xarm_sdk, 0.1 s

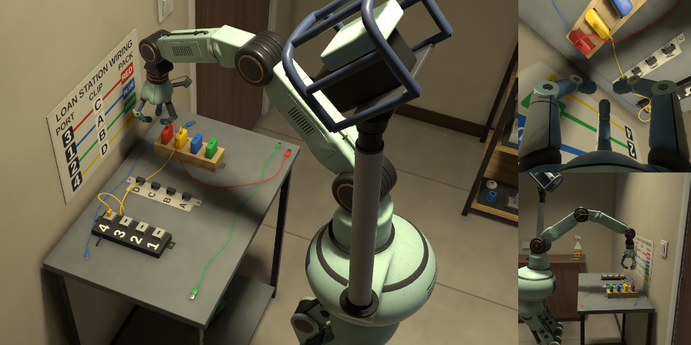R 609 -146 174, 6 2 -100, -29 96 0, 27, tips 0 -21 133, 19 11 132, -18 11 133. Base. Camera -129 1140 1435, 22 -67 -70, -93 -36 5
arm.set_servo_cartesian([609.5, -146.5, 174.3, -179.9, 3.7, -163.2])
arm.set_gripper_position(161)
arm.move_thumb(0.0, -21.4, 132.9)
arm.move_index(18.8, 10.9, 132.5)
arm.move_middle(-18.5, 10.6, 132.7)
base.move(0.0, 0.0, 0.0)

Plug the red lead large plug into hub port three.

arm.set_servo_cartesian([571.6, -182.1, 172.6, -179.9, 3.6, -163.2])
arm.move_thumb(0.0, -21.3, 132.9)
arm.move_index(18.5, 10.8, 132.3)
arm.move_middle(-18.2, 10.5, 132.6)
